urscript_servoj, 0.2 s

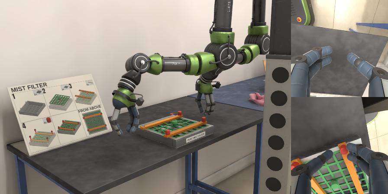R joints -74 -9 95 -38 -95 -76, 227 51 98, -1 1 -100, -87 50 2, 27, tips 0 -22 145, 12 22 147, -12 22 146. L joints 55 -5 99 -17 -58 -153, 296 581 153, 0 0 -100, 21 98 0, 30, tips 0 24 145, 12 -23 146, -12 -23 146. Torso joints 800. Base. Camera -411 1530 559, 53 -81 -24, -84 -54 -3
servoj([-1.2906, -0.1632, 1.6603, -0.6615, -1.6574, -1.3346]) # right
rq_move(201) # right
set_thumb([0.000, -0.022, 0.145]) # right
set_index([0.012, 0.022, 0.147]) # right
set_middle([-0.012, 0.022, 0.146]) # right
servoj([0.9640, -0.0800, 1.7362, -0.3021, -1.0158, -2.6709]) # left
rq_move(194) # left
set_thumb([0.000, 0.024, 0.145]) # left
set_index([0.012, -0.023, 0.146]) # left
set_middle([-0.012, -0.023, 0.146]) # left
set_torso([0.800])
set_base([0.000, 0.000, 0.0000])

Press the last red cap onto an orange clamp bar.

servoj([-1.2569, -0.2966, 1.8370, -0.6869, -1.6744, -1.3903]) # right
rq_move(191) # right
set_thumb([0.000, -0.024, 0.145]) # right
set_index([0.012, 0.024, 0.147]) # right
set_middle([-0.012, 0.024, 0.146]) # right
servoj([0.8162, -0.1868, 1.8248, -0.3679, -1.0313, -2.5592]) # left
rq_move(192) # left
set_thumb([0.000, 0.025, 0.145]) # left
set_index([0.012, -0.024, 0.146]) # left
set_middle([-0.012, -0.024, 0.146]) # left
set_base([0.000, 0.000, 0.0005])
